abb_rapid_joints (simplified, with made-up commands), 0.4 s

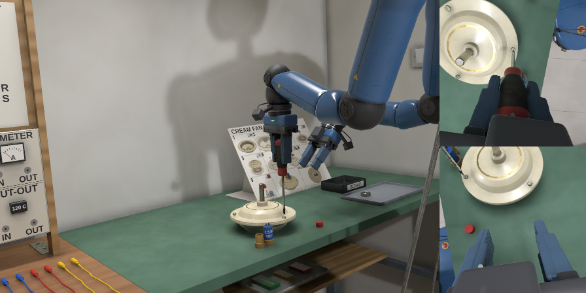R joints 22 -3 98 42 -89 -81, 469 -214 166, 33 58 -74, 87 -50 0, 50. L joints -30 17 94 0 -110 -86, 469 -11 218, 0 0 -100, -90 44 0, 30. Torso joints 838. Base. Camera -78 1168 438, 53 -84 -14, -85 -53 -6
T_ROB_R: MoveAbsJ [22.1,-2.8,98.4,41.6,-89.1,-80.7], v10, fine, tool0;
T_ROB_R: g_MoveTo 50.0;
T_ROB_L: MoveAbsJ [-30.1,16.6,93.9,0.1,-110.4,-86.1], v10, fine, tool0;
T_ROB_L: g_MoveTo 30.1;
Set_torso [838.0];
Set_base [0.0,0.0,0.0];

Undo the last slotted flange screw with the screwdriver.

T_ROB_L: MoveAbsJ [-30.1,16.6,93.1,0.1,-109.6,-86.1], v20, fine, tool0;
T_ROB_L: g_MoveTo 0.0;
Set_base [0.0,-0.1,0.0];
